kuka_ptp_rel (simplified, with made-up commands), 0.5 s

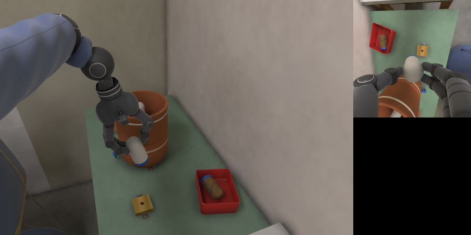R joints 150 43 -114 130 -76 32 -6, 574 -200 297, 24 2 -97, -97 1 -24, 37, tips 0 -30 175, 15 30 178, -15 30 177. Torso joints 378. Base. Camera 477 -759 761, 32 76 -56, 92 -38 1

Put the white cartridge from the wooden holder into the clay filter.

PTP_REL {A1 2.77, A2 -6.54, A3 3.96, A4 -7.36, A5 0.95, A6 2.74, A7 1.49}
GRIP(22.6)
